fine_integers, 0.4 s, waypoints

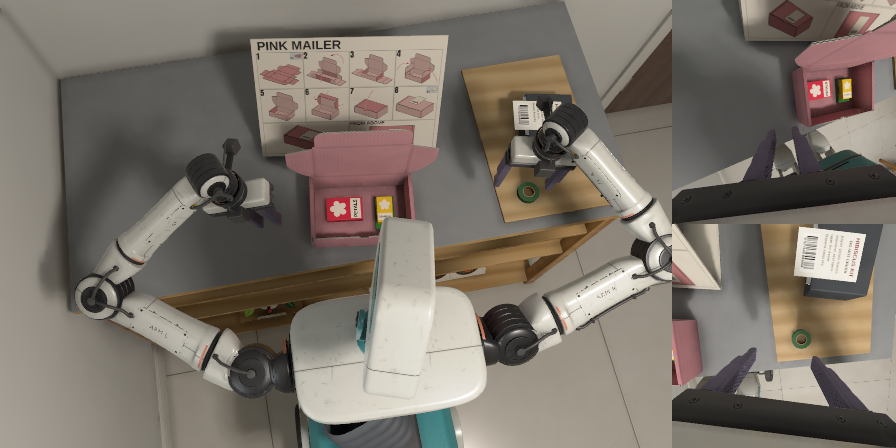R 381 -371 124, -1 0 -100, -21 -98 0, 100. L 362 191 142, -2 -31 -95, -9 -95 31, 30. Base. Camera -81 110 1373, 32 -5 -95, -14 -99 0
38137,-37147,12362,-31236,3248,170,10024,36230,19058,14199,28276,-1277,-157,2976,0,0,0

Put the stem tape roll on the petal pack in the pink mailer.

39148,-41526,11162,-31209,3521,33,8024,36205,19037,14155,28279,-1277,-161,2976,0,1,-1
